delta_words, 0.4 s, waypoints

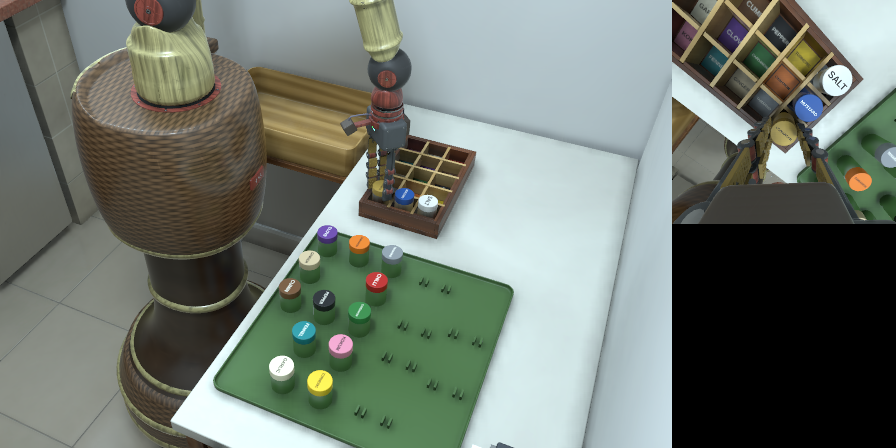R 103 890 1128, 0 100 0, 35 0 -94, 39. Camera 1702, 0 66 75, 100 0 0

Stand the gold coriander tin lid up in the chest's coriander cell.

R down 4 away 1 open 16
